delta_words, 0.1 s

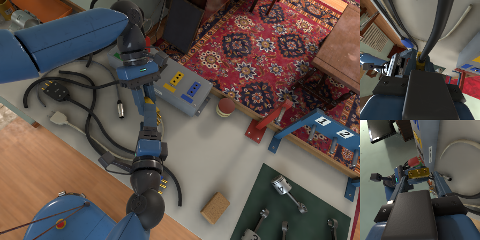R -20 486 223, -5 22 98, -15 96 -22, 68. L -23 498 255, 25 72 -65, 78 25 58, 22. Camera 1485, 12 90 41, 99 -13 0

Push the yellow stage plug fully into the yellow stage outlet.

R right 1 up 6 near 29 ccw 3 tipright 1 L up 7 away 2 tipaway 3 cw 2 close 14
